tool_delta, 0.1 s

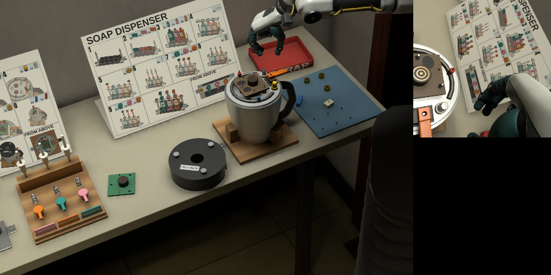R 81 1131 1476, 9 100 1, -95 9 31, 31, tips 15 24 124, 24 69 125, 7 70 125, -10 40 66, -21 39 60. Base. Camera 2150, -5 70 71, 100 7 0

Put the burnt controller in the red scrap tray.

R540509481497499467501t500500500m500500500r500500500l499500499 B500500500
